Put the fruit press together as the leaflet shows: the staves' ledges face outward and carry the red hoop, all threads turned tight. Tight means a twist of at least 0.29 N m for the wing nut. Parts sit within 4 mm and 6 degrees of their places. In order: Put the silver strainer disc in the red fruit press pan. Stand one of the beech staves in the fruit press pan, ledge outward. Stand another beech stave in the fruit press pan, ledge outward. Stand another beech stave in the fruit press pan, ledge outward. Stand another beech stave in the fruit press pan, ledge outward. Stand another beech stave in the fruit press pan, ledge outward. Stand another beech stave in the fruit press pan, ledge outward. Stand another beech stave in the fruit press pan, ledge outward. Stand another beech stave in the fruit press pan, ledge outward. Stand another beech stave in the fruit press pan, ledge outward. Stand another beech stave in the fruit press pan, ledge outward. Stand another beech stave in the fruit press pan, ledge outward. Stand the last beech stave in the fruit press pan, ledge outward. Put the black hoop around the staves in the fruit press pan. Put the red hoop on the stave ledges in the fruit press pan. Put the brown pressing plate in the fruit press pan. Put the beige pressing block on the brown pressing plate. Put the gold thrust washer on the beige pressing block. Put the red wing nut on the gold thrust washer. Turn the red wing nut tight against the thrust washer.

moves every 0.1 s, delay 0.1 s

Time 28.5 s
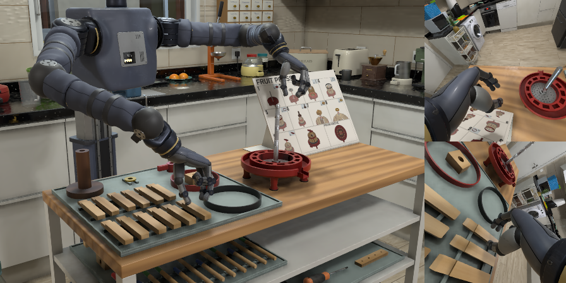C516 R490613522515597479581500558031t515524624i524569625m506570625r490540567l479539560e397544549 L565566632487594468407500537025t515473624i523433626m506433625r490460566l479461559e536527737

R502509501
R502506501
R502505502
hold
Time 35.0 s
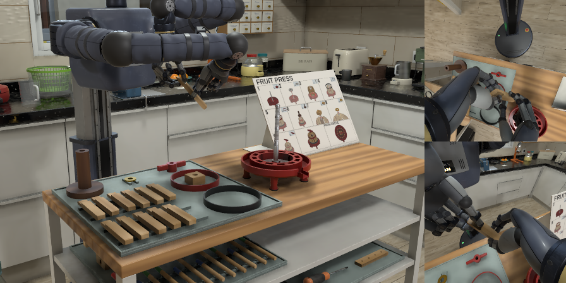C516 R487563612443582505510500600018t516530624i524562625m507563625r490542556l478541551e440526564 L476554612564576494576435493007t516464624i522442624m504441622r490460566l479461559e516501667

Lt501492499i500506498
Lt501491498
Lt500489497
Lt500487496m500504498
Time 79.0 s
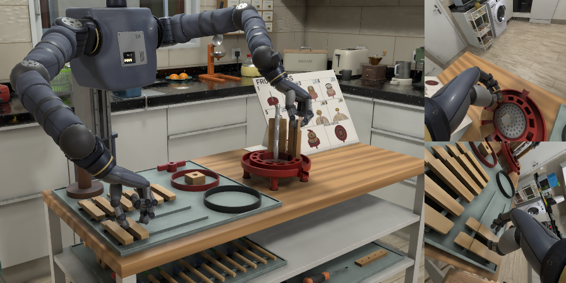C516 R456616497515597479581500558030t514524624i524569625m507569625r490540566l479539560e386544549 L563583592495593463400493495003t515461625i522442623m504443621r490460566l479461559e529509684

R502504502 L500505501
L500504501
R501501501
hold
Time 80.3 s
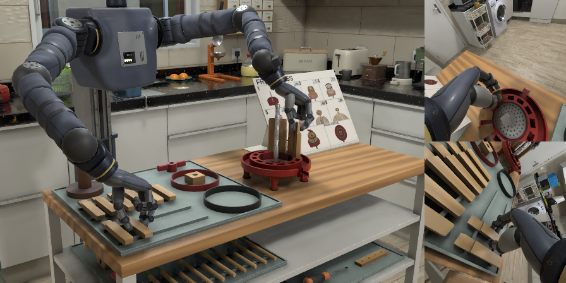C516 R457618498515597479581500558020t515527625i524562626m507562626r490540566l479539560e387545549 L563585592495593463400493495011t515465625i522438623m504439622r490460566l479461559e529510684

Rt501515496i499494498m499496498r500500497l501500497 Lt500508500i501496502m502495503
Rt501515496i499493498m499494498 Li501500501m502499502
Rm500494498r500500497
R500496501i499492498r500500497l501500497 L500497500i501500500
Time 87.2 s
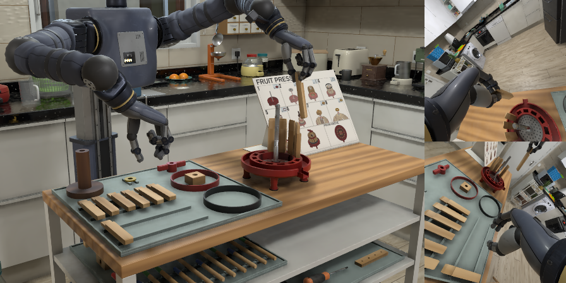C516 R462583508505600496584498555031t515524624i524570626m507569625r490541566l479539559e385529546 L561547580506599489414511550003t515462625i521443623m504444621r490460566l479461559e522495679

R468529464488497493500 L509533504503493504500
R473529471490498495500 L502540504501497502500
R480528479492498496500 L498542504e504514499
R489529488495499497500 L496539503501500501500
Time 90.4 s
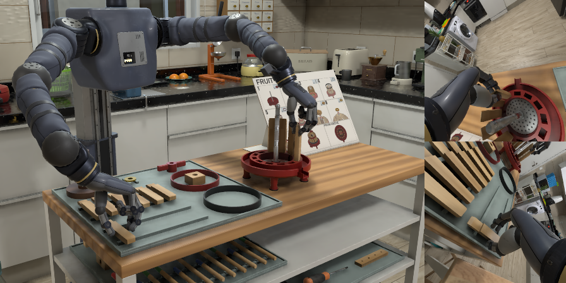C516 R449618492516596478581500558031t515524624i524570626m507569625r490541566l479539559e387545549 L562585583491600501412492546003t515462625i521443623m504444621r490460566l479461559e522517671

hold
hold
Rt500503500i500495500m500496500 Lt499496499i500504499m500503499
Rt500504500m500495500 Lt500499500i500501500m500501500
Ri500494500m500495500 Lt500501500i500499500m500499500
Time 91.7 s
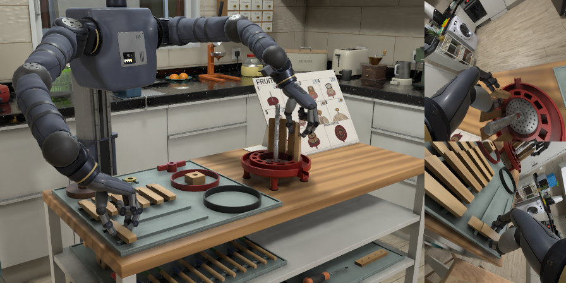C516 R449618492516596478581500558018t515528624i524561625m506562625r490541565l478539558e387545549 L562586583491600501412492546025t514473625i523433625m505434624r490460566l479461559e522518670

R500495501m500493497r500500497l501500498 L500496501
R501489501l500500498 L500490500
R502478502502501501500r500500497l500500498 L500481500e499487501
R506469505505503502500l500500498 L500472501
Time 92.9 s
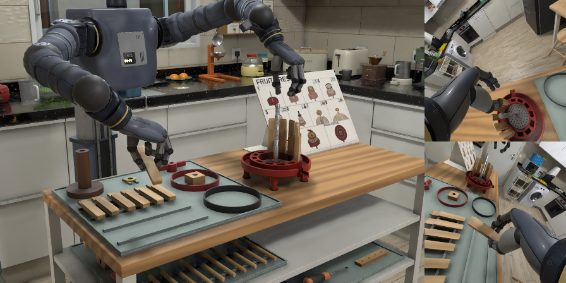C516 R468582510502595530595489529018t515529624i524561626m506562625r490542557l478541551e399532547 L544554574498600493430503572026t514474624i523433625m506433625r490460566l479461559e522499676

R537479533523512506500r499501499 L450486474491527495500e499499499
R537479533524512506500 L451486474491527495500e498502496
R536479533524512506500 L449486474491527495500e497505492
R535481532523512506500e509507503 L450487474491526495500e496508489
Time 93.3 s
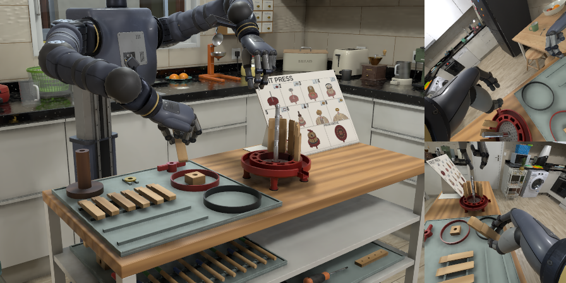C516 R483573523502582557599491510018t515529624i524561626m506562625r490542556l478541551e406532548 L525548564500598482460517590026t514474624i523433625m506433625r490460566l479461559e521499675

R530484528520511506500e505509502 L451487474491526495500e494512486
R524486523516508505500e503508502 L456490475491524496500e494516484
R515491514509505502500e502506501 L467498480493518497500
R507497506504503501500e499505501 L480507485496511498500
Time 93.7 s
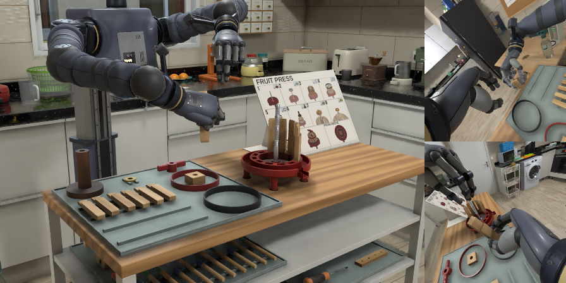C516 R496565536506562578600499493018t515529624i524561626m506562625r489543556l478541551e409534549 L504543552498595469499531595026t514474624i523433625m506433625r490460566l479461559e518504669

R502499502 L490514489498505499500
L496518492
L499517494e498518493
L500512496e499516495
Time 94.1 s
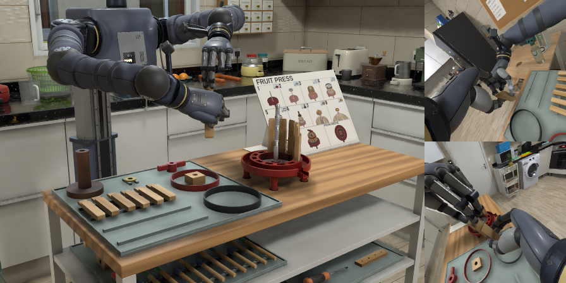C516 R498564538508559580600500490018t515529624i524561626m506562625r489543556l478541551e409536550 L498548547497594466509534594026t514474624i523433625m506433625r490460566l479461559e516510664

L501506499e500508497
hold
L500500501
hold
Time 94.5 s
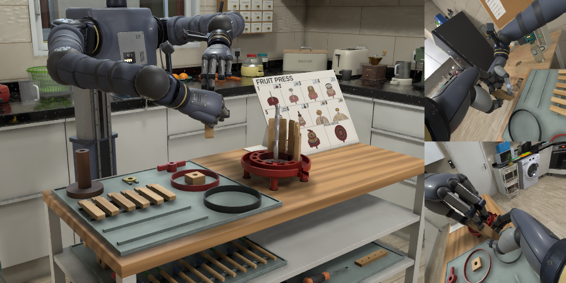C516 R498564538508559580600500490018t515529624i524561626m506562625r489543556l478541551e409536550 L498551545497594466509534594026t514474624i523433625m506433625r490460566l479461559e516514663

Lt501494500i498503500m498503500
L500500500t500494500i499506498m498506497
Lt500494500i499506498
Lt501493499i500506498m499506497
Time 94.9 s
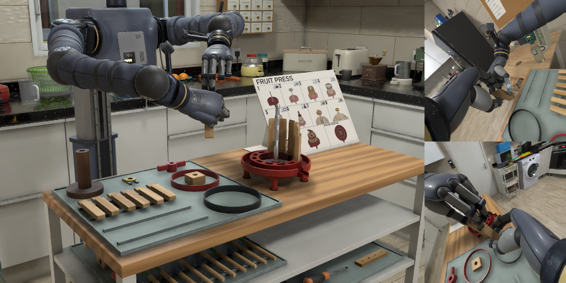C516 R498564538508559580600500490018t515529624i524561626m506562625r489543556l478541551e409536550 L498551545497594466509534594020t515470625i522436625m505436625r490460566l479461559e516514663

Lt501493499i500504499m500506497
Lt501493499i500504499
Lt501494499i499504499m500505498
Lt501494499i499504499
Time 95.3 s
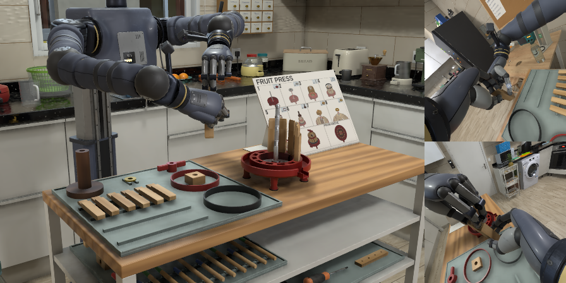C516 R498564538508559580600500490018t515529624i524561626m506562625r489543556l478541551e409536550 L498551545497594466509534594006t516463624i522442622m504443621r490460566l479461559e516514663

Lt500494500m500504499
Lt499494500
Lt499493499i500504500
Rt502514496i498492497m500494498 Lt500487496
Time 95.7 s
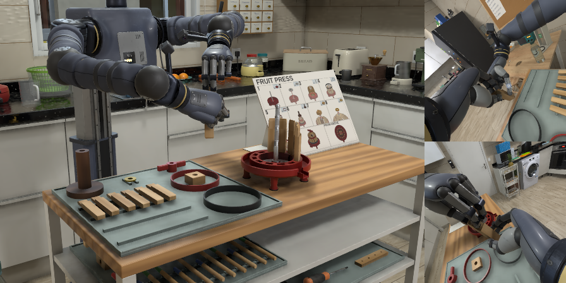C516 R498564538508559580600500490018t515529624i524561626m506562625r489543556l478541551e409536550 L498551545497594466509534594004t515463625i521443623m504444621r490460566l479461559e516514663

Lt500487496i500503499
Rt502510498i498494498m500495499
R500498500t501503499i500498499m500498499 L500499500
R500497500t500499500i501501500m500501500 L500498500
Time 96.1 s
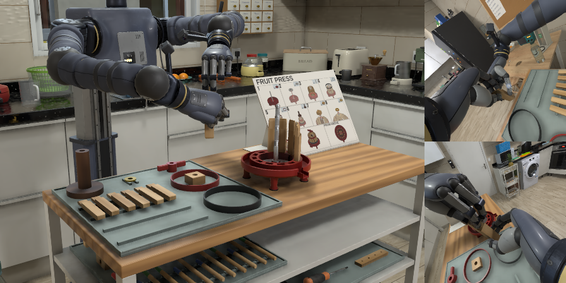C516 R498564538508559580600500490018t515529624i523561625m507562625r489543556l478541551e409536550 L498551545497594466509534594004t515461625i522443623m504443621r490460566l479461559e516514663

Rt500498500i501502500m500502500 L500497500
R500498501t500497500i500504500m500504500
R500497499t500496500i500504500m500504500
R499496496i500507500m500505500r500500503l500499504 L500499501
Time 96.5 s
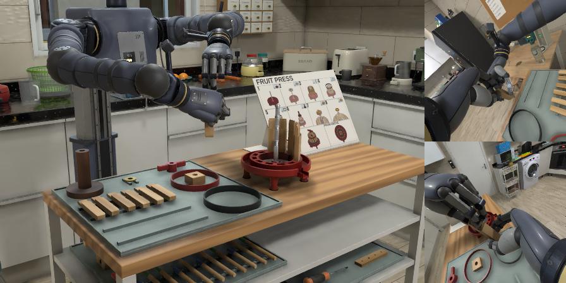C516 R498563538508559580600500490024t515526624i524564625m507565625r489543556l478541551e409535550 L498550545497594466509534594004t515461625i522442623m504443621r490460566l479461559e516514663

R498492490t500499500i500505500r500499504l500499503 L502499501
R497486486498499499500r500498507l501498506 L506499503501498500500
R492476490494496498500r500499504l501499503 L517497507503494501500
R486466498489493497500r500501504l500500503 L529495512506491502500
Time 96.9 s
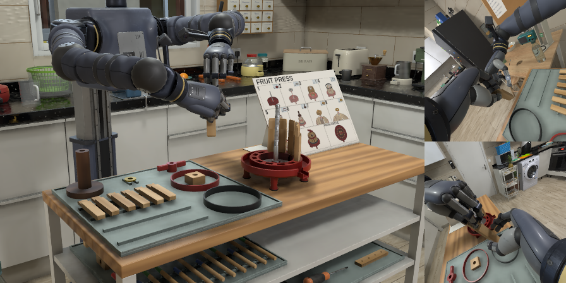C516 R497559533507561579600499491031t515524624i524569625m507569625r490541561l478540556e412533550 L500550546498594467507533594004t515461625i522442623m504443621r490460566l479461559e516514663

R477461510483491495500r500500502l500500502 L540493517508487503500
R469463521479489494500r500500502l501499502 L546492520509484502500
R462477527477488494500l501499502e443486493 L549492521509483502500e504486508
R461495528477488494500r500500501e444492497 L548493521509484502500e502487506
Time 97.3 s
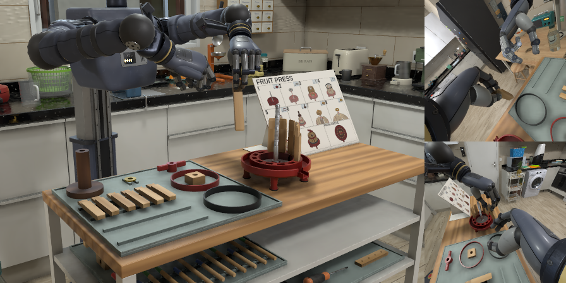C516 R486544538502580561599492507031t515524624i524570625m507569625r490541564l478539559e399526547 L518547554500598478486521597004t515461625i522442623m504443621r490460566l479461559e518510667

R468519523478488494500r500499501e453502501 L550495522508483502500e502489506
R478538517478487494500i499500500e464508503 L550499523507483501500
R486550513478487494500r500499501e471511504 L550500523506483501500
R489555511478488494500e476510504 L549502524506483500500
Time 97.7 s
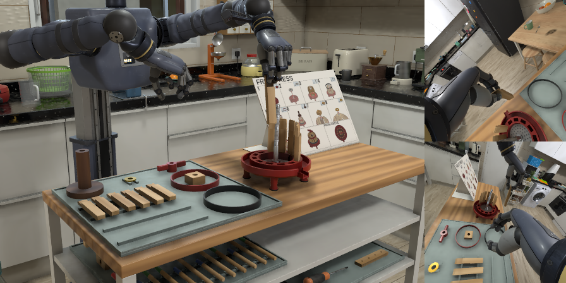C516 R473558547502597526594489532031t515524624i524570625m507569625r490540566l479539559e376526547 L543546565501600491458509590004t515461625i522442623m504443621r490460566l479461559e520505671

R490557510478488494500 L541507522505486500500
R489558510478488493500 L531515519504489500500
R489557509479488494500 L518527513503493500500
R490555508480489495500 L507538508501496500500
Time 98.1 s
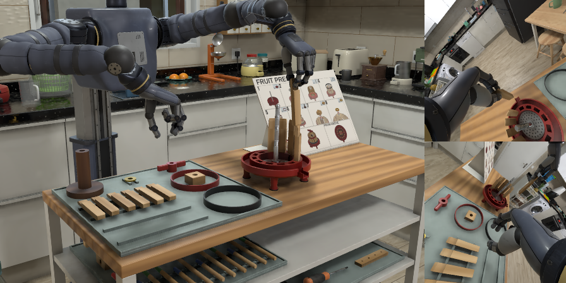C516 R469580549508600497587494549031t515524624i523570625m507569625r490540566l479539559e369530549 L557551573501600497444503583004t515461625i522442623m504443621r490460566l479461559e521506672

R493548506485492495500 L499543505501499500500
R496541504491495497500 L497543505e506515504
R498534502496498499500 L497537504503500502500e501515498
R499529501 L497529504505500504500e497513494
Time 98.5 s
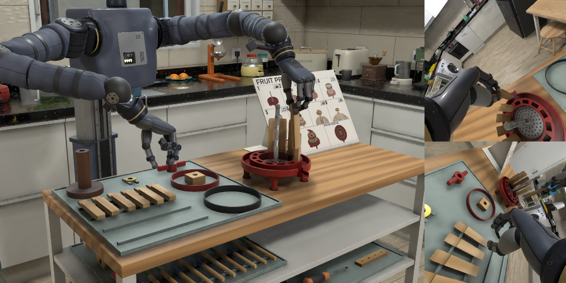C516 R467600551515597479581500559031t515524624i523570625m507569625r490540566l479539559e365534550 L557569575501600499442501582004t515461625i522442623m504443621r490460566l479461559e524513674

R500521500 L497520502505500504500
R499514500 L498511502504500503500
R499506500 L498505501
L500500501501500500500
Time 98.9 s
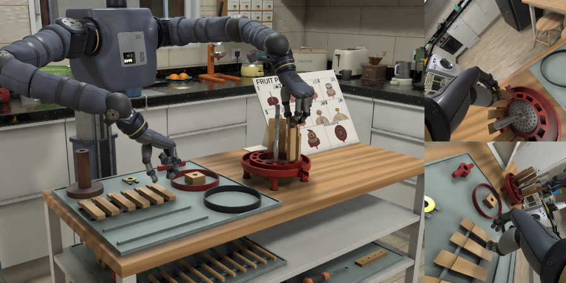C516 R466609551515597479581500559031t515524624i523570625m507569625r490540566l479539559e366537550 L555577577495600506442493581004t515461625i522442623m504443621r490460566l479461559e523518671

L500499501
hold
R501500500
R501501500 L501500501499501501500
R500502501 L502500502498501501500
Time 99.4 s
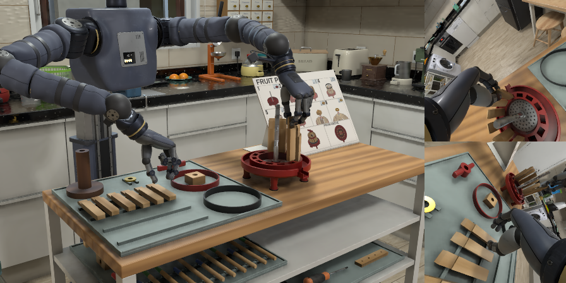C516 R466609551515597479581500559031t515524624i523570625m507569625r490540566l479539559e366538550 L555577577496600506442492581004t515461625i522442623m504443621r490460566l479461559e522518671

R500504501 L503501503497501502500
R500505502 L503501504497501502500
R500505501 L503502503497501502500
R501505501 L502502501
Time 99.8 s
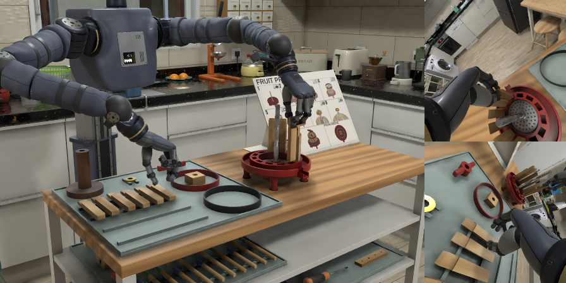C516 R466611551515597479581500559031t515524624i523570625m507569625r490540566l479539559e367538550 L556577578493600503444494583004t515461625i522442623m504443621r490460566l479461559e524519674

R501506501 L500502500
R500506501 L499502500
R499505500e502497499 L499504500
R499505500e502498499 L500505500
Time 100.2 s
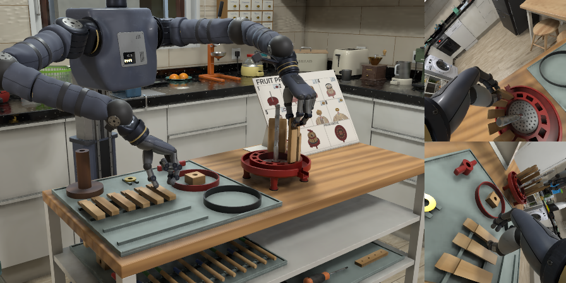C516 R467613552515597479581500559031t515524624i523570625m507569625r490540566l479539559e368539550 L557578578492600501445495583004t515461625i522442623m504443621r490460566l479461559e525520674

R500505500 L500505500
R500506500 L500505501
R501505500 L500505500
R502505502 L500506500
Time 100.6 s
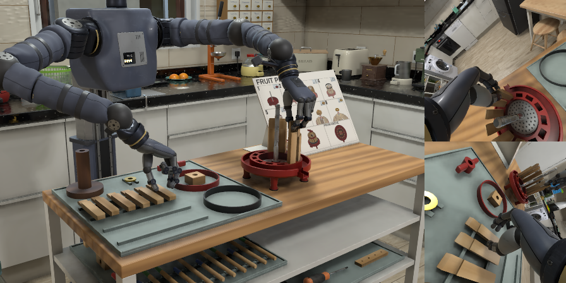C516 R467615551515597479581500559031t515524624i523570625m507569625r490540566l479539559e368539550 L557580578492600501445495583004t515461625i522442623m504443621r490460566l479461559e525521674

R502505502 L500506500
R502504502 L500505501
L500505500
L500505500
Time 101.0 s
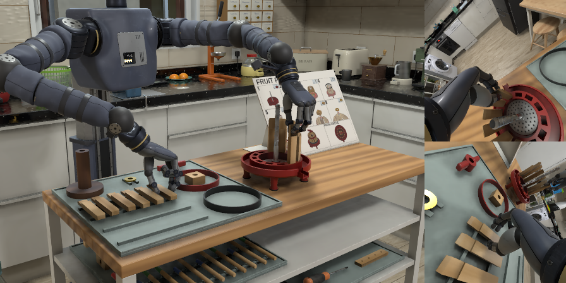C516 R468618552515597479581500559031t515524624i523570625m507569625r490540566l479539559e370540550 L557583578492600501445495583004t515461625i522442623m504443621r490460566l479461559e525523674

R500500500 L500504500
L500503501
L500502501
hold
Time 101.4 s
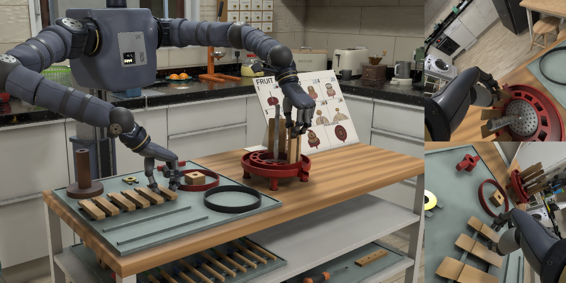C516 R468618552515597479581500559031t515524624i523570625m507569625r490540566l479539559e370540550 L557585578492600501445495583004t515461625i522442623m504443621r490460566l479461559e525524674

hold
Rt500503500i500496500m500495500 Lt499496498i500503499m500503499
Rt500504500i500495500 L500502500t500499500i500501500m500501500
Ri500495500m500495500 Lt500501500i500499500m500499500
Rt500504500i500495500m500494500 Lt500501500i500497500m500497500
